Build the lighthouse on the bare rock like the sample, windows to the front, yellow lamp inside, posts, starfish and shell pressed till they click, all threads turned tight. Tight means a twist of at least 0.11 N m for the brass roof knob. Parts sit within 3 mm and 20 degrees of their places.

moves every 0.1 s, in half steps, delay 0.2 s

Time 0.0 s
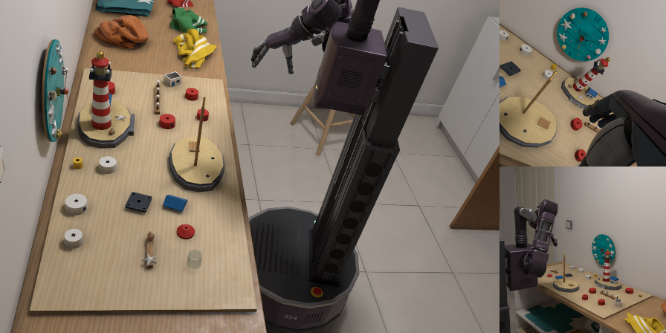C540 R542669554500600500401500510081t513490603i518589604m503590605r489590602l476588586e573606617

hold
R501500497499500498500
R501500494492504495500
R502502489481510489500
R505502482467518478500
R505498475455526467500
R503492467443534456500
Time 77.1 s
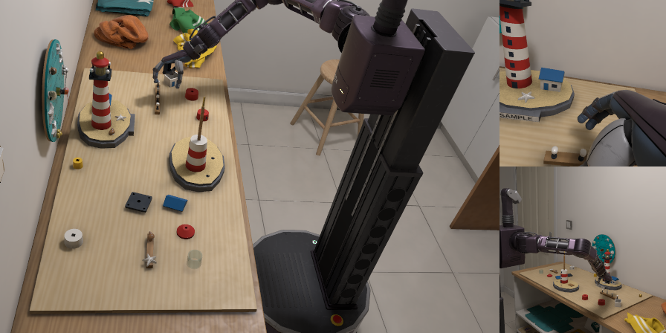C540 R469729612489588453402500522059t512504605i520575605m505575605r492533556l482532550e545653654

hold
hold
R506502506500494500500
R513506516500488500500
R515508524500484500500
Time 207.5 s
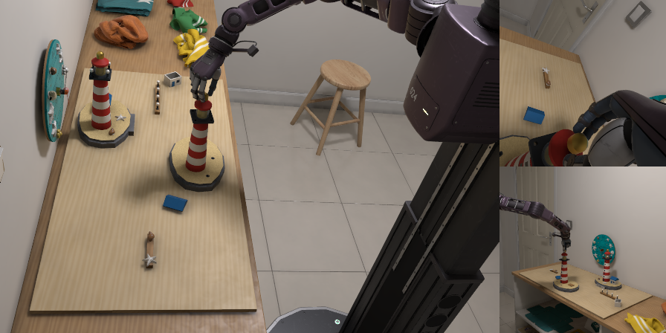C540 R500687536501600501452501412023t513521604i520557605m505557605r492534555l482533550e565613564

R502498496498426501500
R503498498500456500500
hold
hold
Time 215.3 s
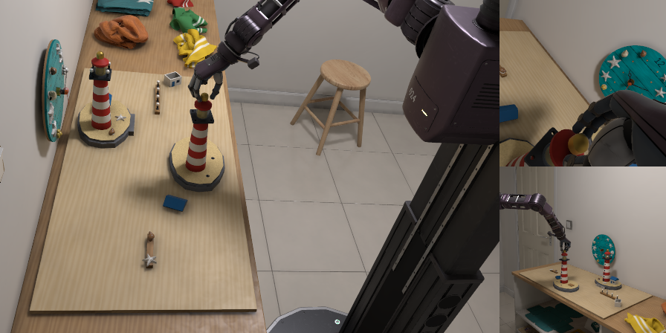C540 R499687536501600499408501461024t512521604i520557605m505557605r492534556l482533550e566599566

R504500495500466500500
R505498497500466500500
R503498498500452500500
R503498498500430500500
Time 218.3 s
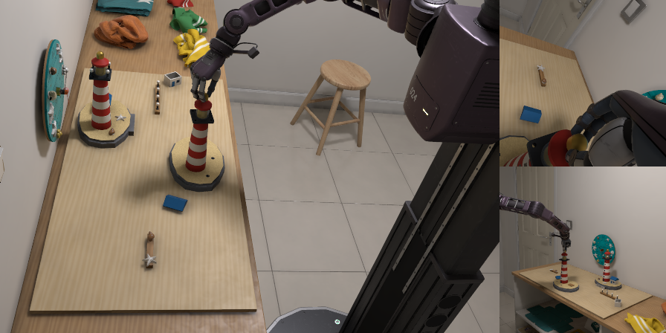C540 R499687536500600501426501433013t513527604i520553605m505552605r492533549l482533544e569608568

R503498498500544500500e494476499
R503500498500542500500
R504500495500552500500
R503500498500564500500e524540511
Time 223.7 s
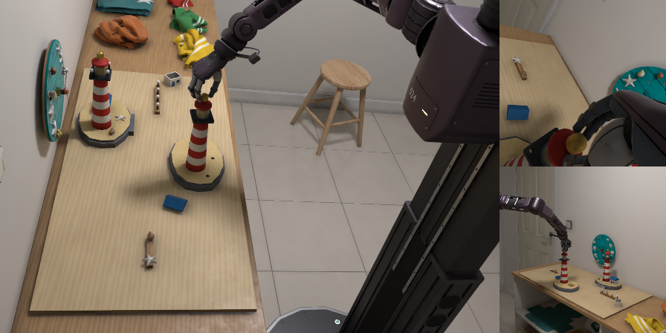C540 R499687536500600500419500441024t512521604i520558605m505557605r491534556l482533550e568604568

R502498496500414500500
R501498494498402501500
R500500496498398501500e435530440
R501500494498408501500
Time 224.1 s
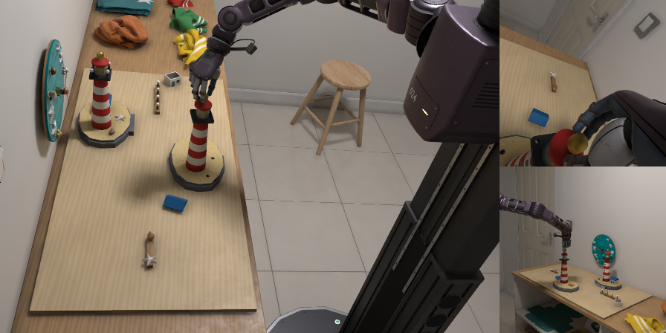C540 R499687537500600500462500408024t512521604i520558605m505557605r491534556l482533550e564613564

R501496497501430502500
R503498498502460499500
hold
hold
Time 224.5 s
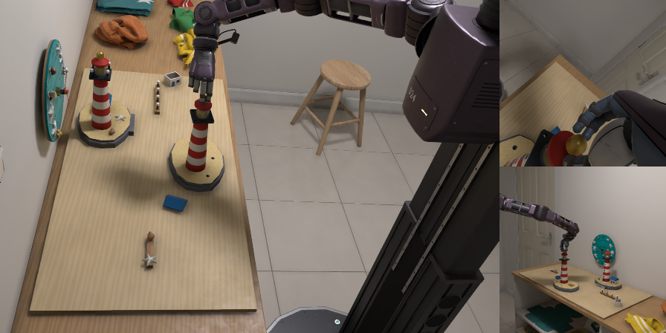C540 R499687536500600499508499400024t512521604i520558605m505557605r491534556l482533550e555616555

R504498500501500502500t500505500i500496500m500496500
hold
Rt500505500i500496500m500496500
Rt500504500i500496500m500496500
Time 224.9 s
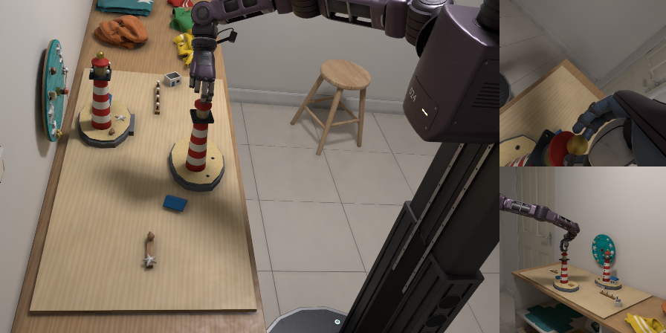C540 R499687536500600500511500401020t512523604i520556605m505555605r491534556l482533550e553617553

Rt500499500i500496500m500501500
Ri500496500
Rt500504499i499500500m500498500
Rt501510498i499498499m500495499r500500499l501500499
R502498499500506500500i499497499r500500497l501500498
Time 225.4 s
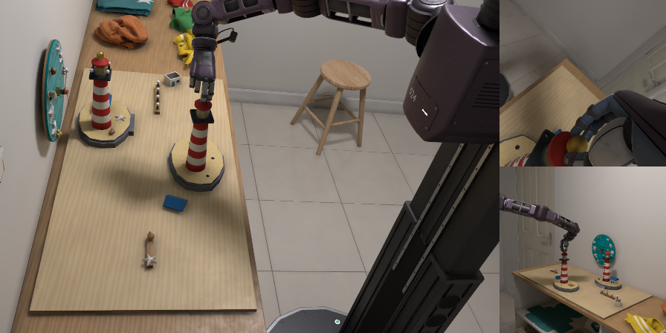C540 R499687536500600500511500401017t512524605i520552605m505554605r491534556l482533550e554617553

R502498499500526500500t500507498
R502498499500552500500t500508498i499496499l500500498
R502500499500580500500t500509497i499495498m500495498r500500498l500500498
R502500499500598500500t501510497r500500498e562468560
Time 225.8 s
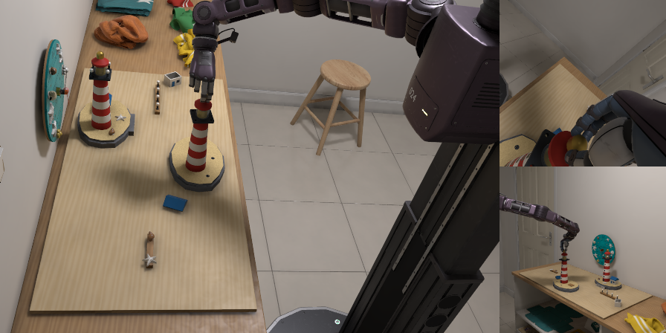C540 R499687536500600500505500400014t513526605i520552605m505553605r491534553l482533548e555616555

R502498499501600502500t501511497i499494498m500494498r500500498l501501498
R502500499501596502500t501513496i499493498m500493497r500500498
R502498499500578500500t501512496m499492497r500500498l500500498
R502498499498556501500r500500498l500500498
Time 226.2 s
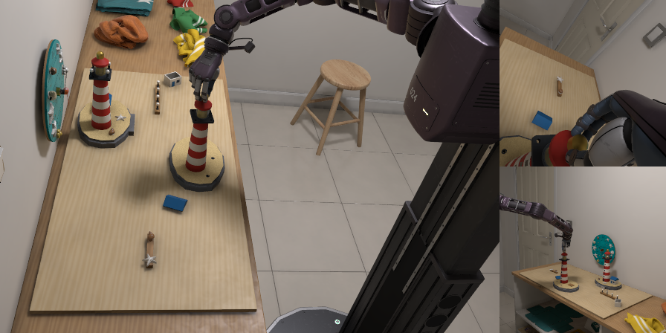C540 R499687536500600501442501419013t513527604i520552605m506554605r492534551l482534546e568609567

R500498500500540500500r500501498e492466498
R500498500500536500500
R501498502500534500500e487468494
R503500498500534500500
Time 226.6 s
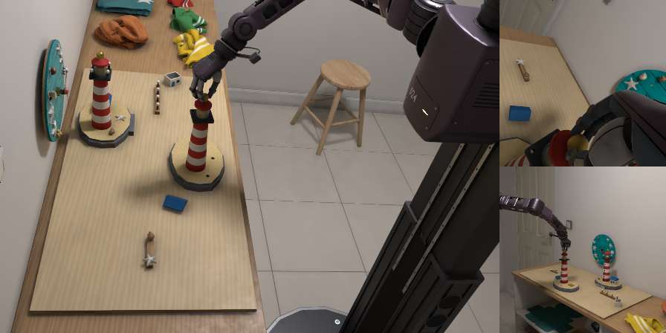C540 R499687536500600500418500443013t513527604i520552605m505553605r492534549l482534544e568605568

R503500498502540499500t500512496m500493497r500501499l500501499
R503500498502556499500e529542515
R501498502503570501500
R502498503501586502500
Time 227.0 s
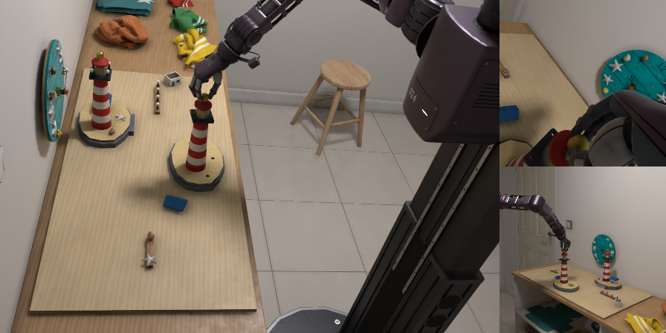C540 R499687536501600500407500464013t512527604i520551605m505553605r492535548l482534543e568602568

R501498502501598502500
R501500502501606502500
R501500502502610499500e443512456
R503500501502612499500
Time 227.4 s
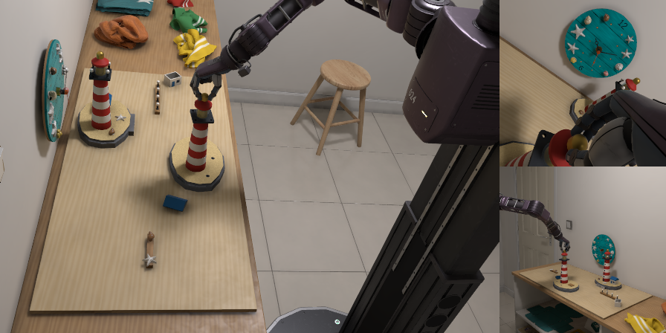C540 R499687536500600500402500518013t512527604i520552605m505553605r492536547l482535542e569609568

R503500501502612499500e427494435
R504500500502612499500e422478424
R506498501502610499500e419454412
R506498501502610499500e428452406
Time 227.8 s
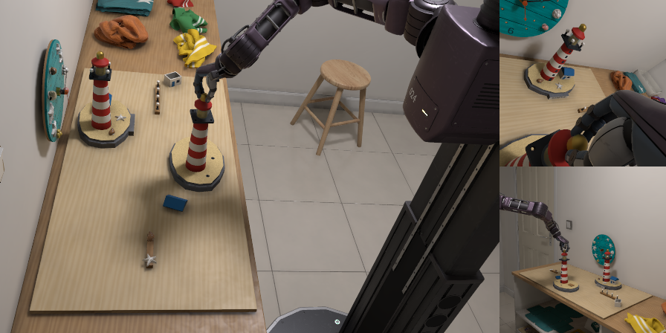C540 R499688536500600499448501585013t513526604i520551605m505553605r492536547l482535542e553609554

R506498501503608501500e440464408
R504498500503600501500
R506498498500584500500t500514496i499496499e465496432
R506498498500558500500t500507498i500498499m500497499e477500450
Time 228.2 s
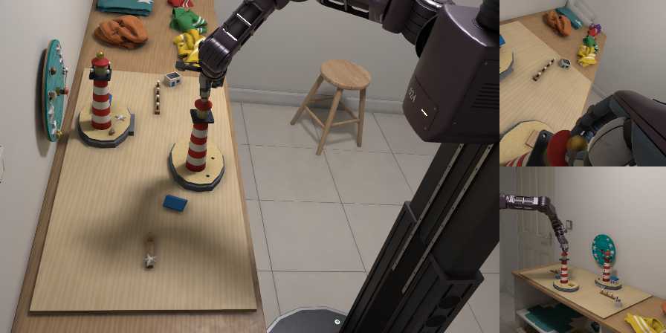C540 R499688536500600500519500598013t513526604i520550605m505552605r492536547l482535542e541603537

R505498497500528500500t501500500i500501500m500500501
Rt500498500i500502500m500502500
Rt500497500i500504500m500504500
Rm500504499
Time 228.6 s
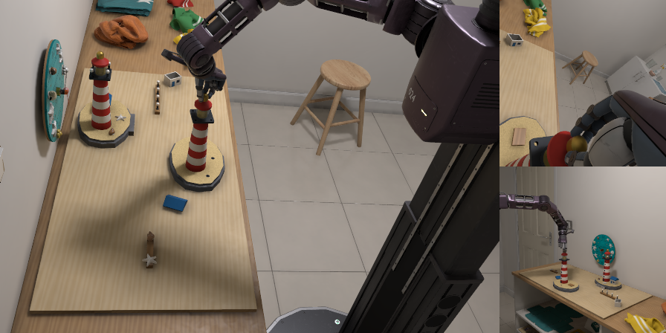C540 R499687536500600501551499586015t513524605i520551605m505553605r492536547l482535542e538602531

R501498497498500501500m500502500
R501498497t500499500i500501500
Ri500502500r500500501l500499501
Ri500502500m500501500r500499504l500499502
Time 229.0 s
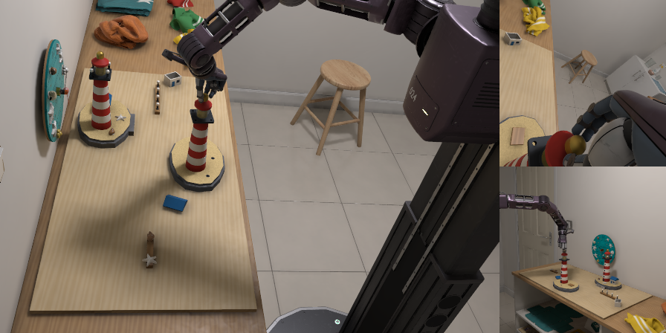C540 R499687536500600500551500586021t513522604i520555605m505556605r492536547l482535542e538603531

Ri500502500r500499503l500498505
Rr500499505
Rr500499504
Rr500499504
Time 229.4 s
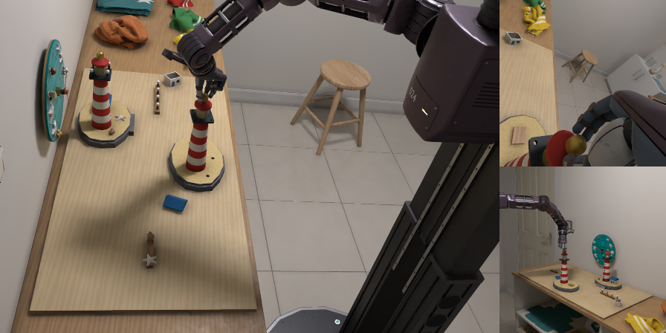C540 R499687536500600500551500586023t513521605i520557605m505557605r492535551l482533546e538602531

R503498498500496500500r500500502l501500501
R504498500500476500500l501500501
R504498500500452500500r500500501l500500501
R504498500502424499500l500500501
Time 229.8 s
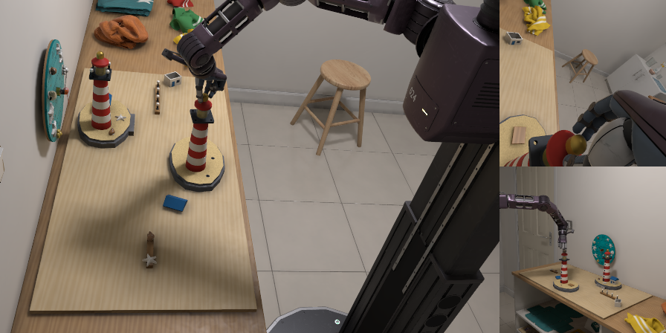C540 R499687536500600500549500587024t513521605i520557605m505557605r492534555l482533548e538602532

R504498500500402500500l500500501e524478551
R503500498500394500500l500500501e543502582
R503500498498392501500e558524601
R502498499498392501500
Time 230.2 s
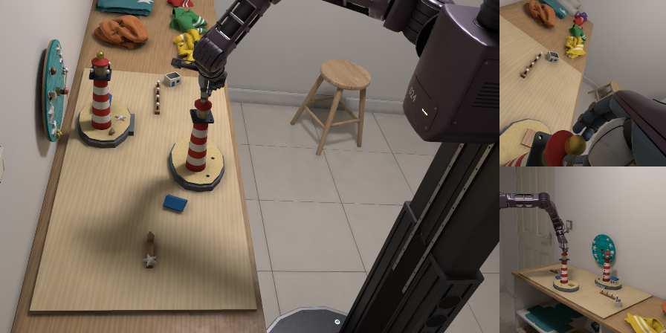C540 R499687536500600500506500600024t513521605i520557605m505557605r492534556l482532549e541598537

R501498497498390501500
R502498496500390500500
R502498499501390502500
R503498501499390503500
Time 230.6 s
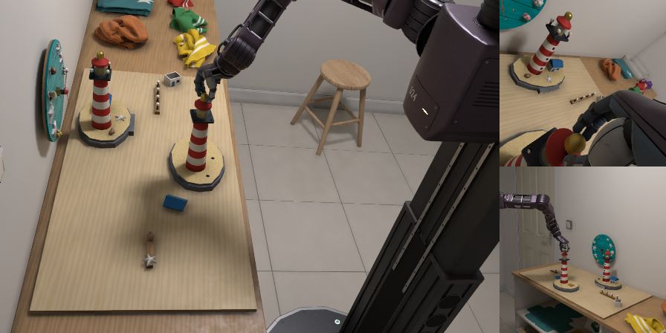C540 R499688536501600500430501571024t513521605i520557605m505557605r492534556l482533550e554599556

R501500502498392501500
R503500501500404500500
R500498500500416500500
R502498499499428498500e519508514
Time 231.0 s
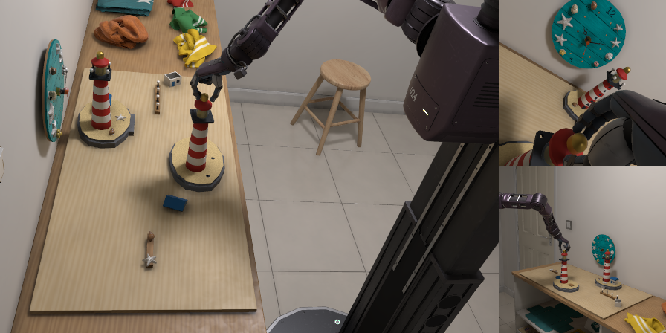C540 R500688536500600500401500514024t513521605i520557605m505557605r492534556l482533550e563599564

R500498500498442501500e524526518
R498498501499452503500e520528513
R498498501499458503500
R501498497501460502500
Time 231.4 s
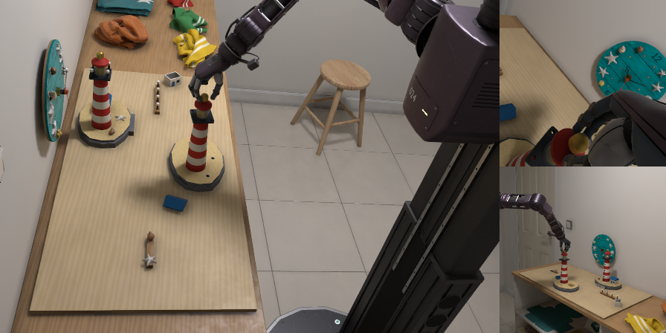C540 R500688536501600500406501465024t513521605i520557605m505558605r492534556l482533550e566600566

R503498493500460500500
R504498495500454500500e515544505
R503498498500436500500
R503500498500416500500
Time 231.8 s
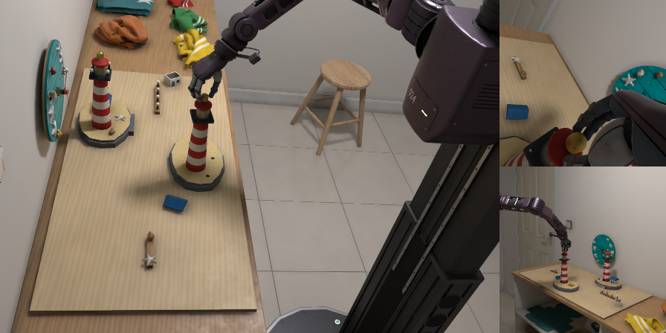C540 R499687536500600500421500438024t513521605i520557605m505557605r492534556l482533550e569608568

R500498496498400501500
R498498494498396501500
R500498496498406501500
R502498496500424500500
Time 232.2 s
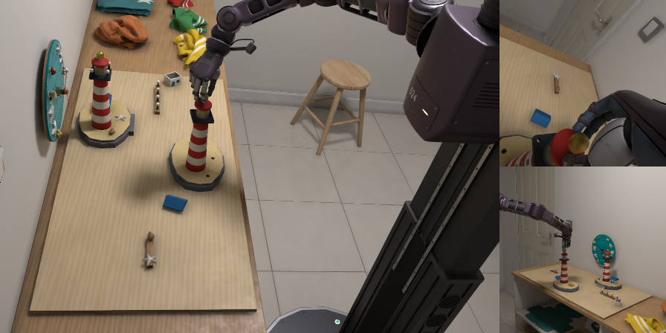C540 R500688537501600500459501409024t513521605i520557605m505558605r492534556l482533550e565614564

R505498497500454500500e461504458
R503496498
R502496499503496501500
Rt500505500i500497500m500496500
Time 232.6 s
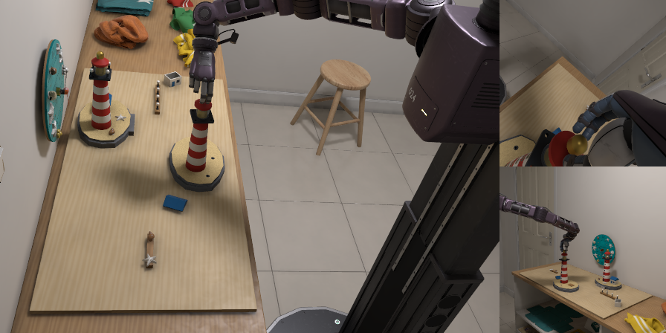C540 R499688536500600499511499401024t513521605i520557605m505557605r492534556l482533550e554618553

hold
R503500498500500500500t500505500i500496500m500496500
Rt500505500i500496500m500495500
Rt500500499i500496500m500501500
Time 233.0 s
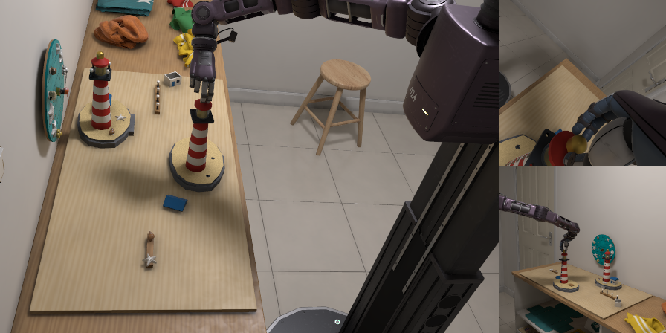C540 R499687536500600500511500401018t513524605i520555605m505555605r492534556l482533550e554618553

R503498498i500496501
Rt500503499i499500500m500498499
Rt501509499i499499499m500495499r500500499
R502498499500502500500t501510498i499498498r500500497l501500498
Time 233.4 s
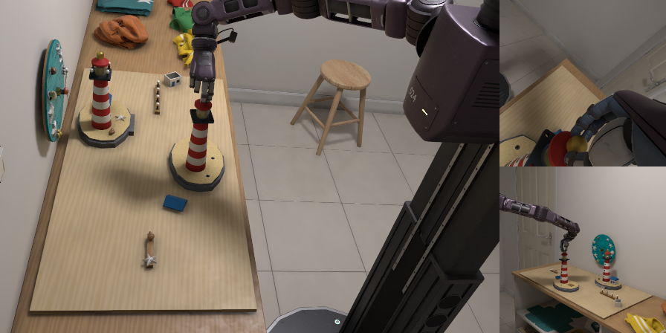C540 R499687536500600500511500401016t512524604i520551606m505555605r492534556l482533550e554618553

R502498499500522500500t501510498i500497499m500495499
R503498498500546500500t501510497i499496499m500494498
R503498498501574502500i499496499r500500498l501500498
R503498498501594502500r500500498
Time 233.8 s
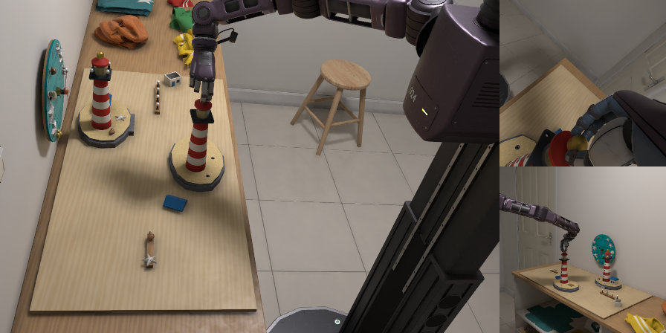C540 R499687536500600500502500400014t513527604i520552605m505554606r492534553l483533548e557617557

R502498499500602500500t501510497i499495498m500493497r500500498l500500498
R502500499500598500500t501511497m500492497r500500498l500500498e544464538
R502500499500586500500t501513496i499494498r500500498
R502498499501566502500r500500498l500501498
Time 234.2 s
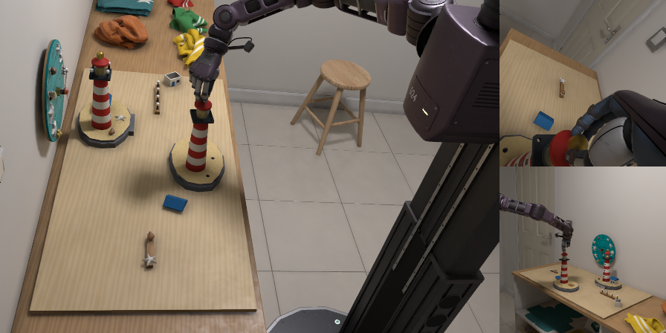C540 R499687536501600500445501417013t513527604i520552605m505554606r492534551l483533546e568611567

R502498499500552500500r500501498
R502500499500546500500
R502500499500546500500t500511497r499501499l500501499e504496502
R503500498500554500500t500512496m499491496r499501499
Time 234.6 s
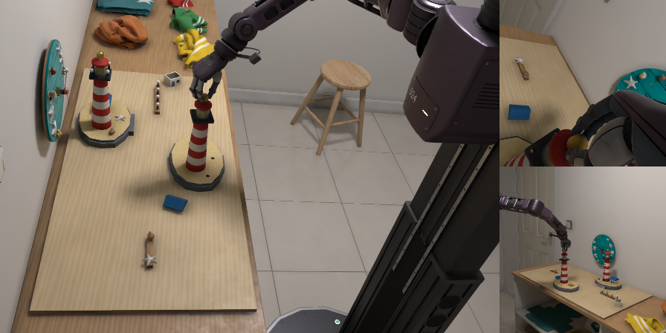C540 R499688536500600500414501448013t513528604i520552605m505554606r492534549l482533544e569605568

R502500499500566500500t500509497i499495499m499493497e520534509
R503498501500576500500m500492497r500501499l500501500
R501498502501588502500t501511497r500501499
R500500500501600502500t501512497i499493498m500491497
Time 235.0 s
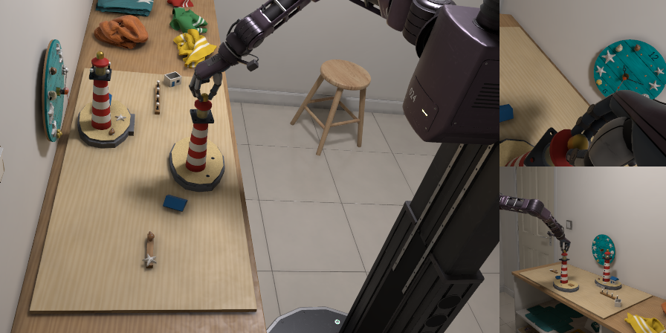C540 R500688536501600500402501478013t512528604i520552605m505554605r491535548l482534543e571608569

R500500500501610502500
R503500501500610500500t501512496e443514456
R503500501502608499500m500493497
R503500498502604499500e427484438
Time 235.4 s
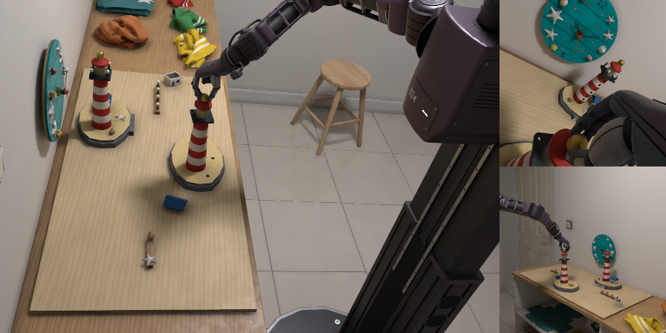C540 R499688536500600500409500541013t513527605i520552605m505553605r492536547l482535543e567613566

R505502497501602497500e413454421
R503500501502604499500e412436409
R504498502502610499500e423444402
R504498502503610501500e439464406
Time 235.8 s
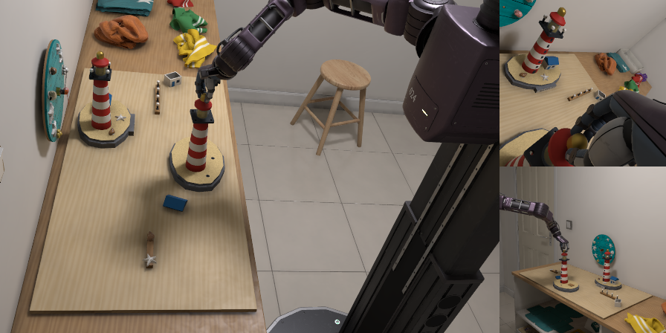C540 R499688536500600499466501594012t513528604i521552605m505553605r492536547l482535543e549607550

R504498502502600499500
R504498500502582499500t499512496m500494498
R504498500500554500500t500506498i499498499m500497499e478498452
R504498500500526500500t501500500i500501500m500501500
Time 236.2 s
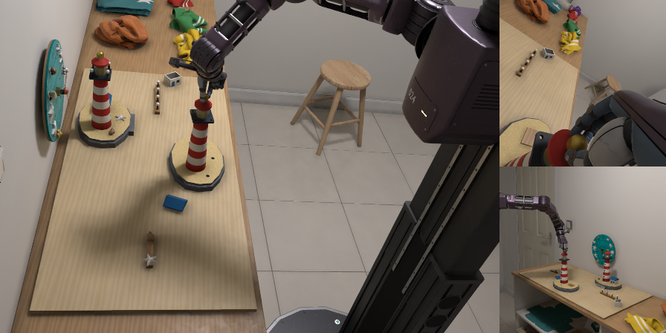C540 R499688536500600500535500594013t513526604i520551605m505552605r492536547l482535543e539603534

Rt501499500i500503500m500503500
R505498497t501497500i500505500m500505500
Ri500504500m500504500
hold
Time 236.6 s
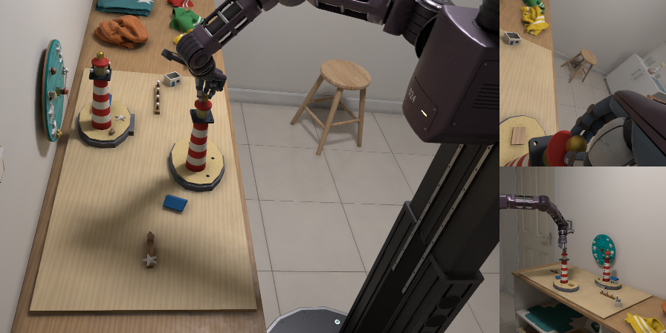C540 R499688536500600500551500586017t513523605i520553605m505554605r492536547l482535543e538603531

Rt500499500
Ri500501500r500498502l500500502
Ri500501500r500498505l500499503
Rr500499504l501497504
Rl500498504
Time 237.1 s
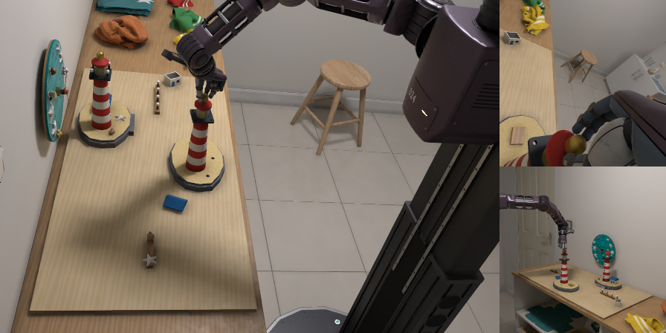C540 R499688536500600500551500586022t513522605i520556605m505557605r492535547l482535543e538603530

Rm500501500r500500502l500500503
Rl500500502
R503498498500494500500r500500502
R504498500500474500500r500500502l500500501
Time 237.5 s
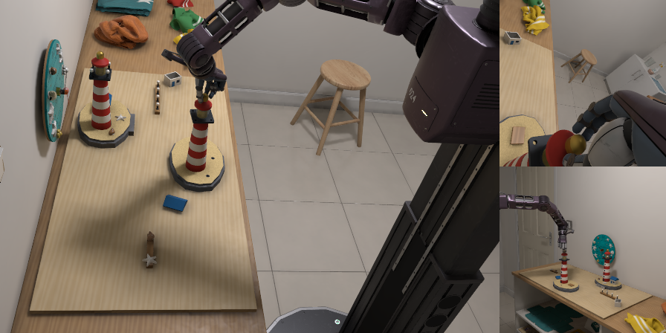C540 R499688536500600500551500586023t513521605i520557605m505557605r492534552l482533548e538603530

R503498501500448500500
R503498501500420500500r500500502
R503498498500402500500e528480558
R505500497498392501500
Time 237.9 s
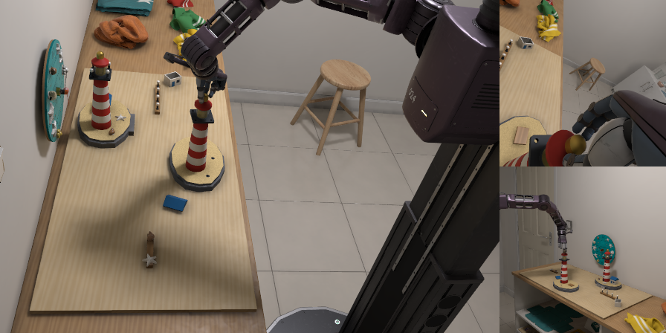C540 R499688536500600500529500596023t513521605i520557605m505558605r492534554l482533550e540599534

R503500498498392501500l501500500e561522601
R502498496498392501500
R500496500499392503500
R500496500499390503500
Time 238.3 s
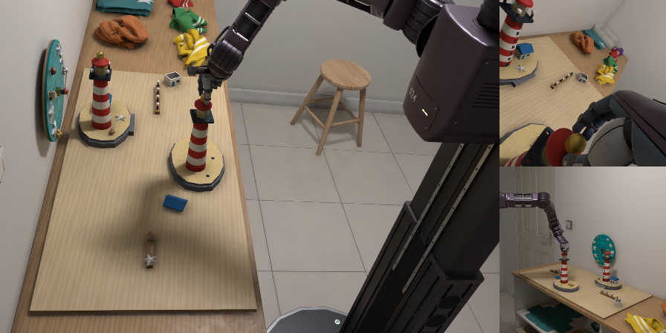C540 R500688536501600500459501591024t513521605i520557605m505558605r492534556l482533550e549600551

R502498499500390500500
R502498499500390500500
R503498501500394500500
R501500502498406501500
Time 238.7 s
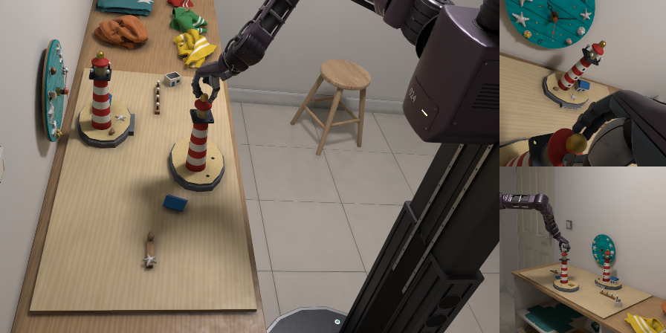C540 R499688536501600500412501547024t513521605i520557605m505558605r492534556l482533550e558599560

R501500502498418501500
R500500500498428501500e516512514
R500498500500442500500e521524517
R498498501501454502500e519526511
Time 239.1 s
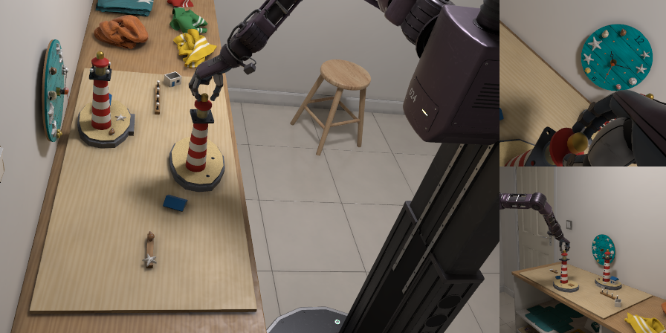C540 R500688536501600500403501478024t513521605i520557605m505558605r492534556l482533550e565598566

R500498500501458502500
R501498497499460503500
R503498493498462501500
R504498495500454500500e508544502
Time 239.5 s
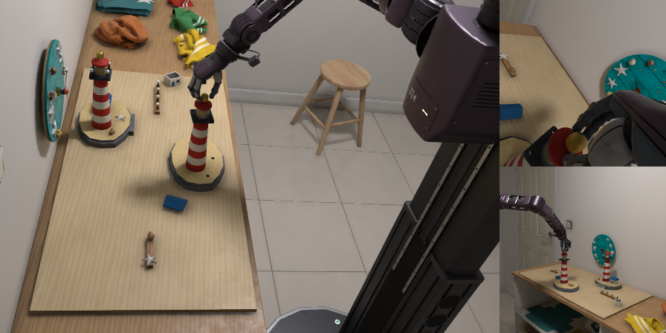C540 R499688537501600500414501449024t513521605i520557605m505558605r492534556l482533550e568604568

R502498496500432500500
R503500498500414500500
R500498496498400501500
R500498496498396501500
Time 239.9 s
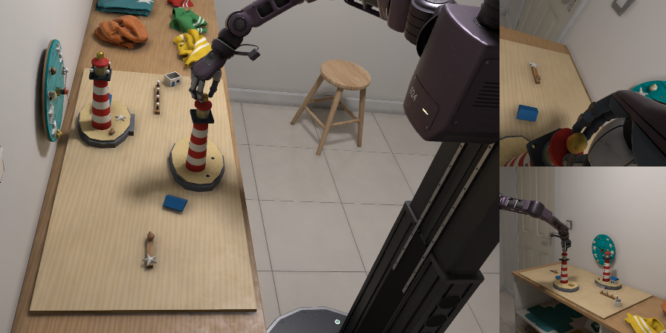C540 R500688537501600500439501421024t513521605i520557605m505558605r492534556l482533550e567612566

R501498494498408501500
R502498496500428500500
R502496496501456502500
hold
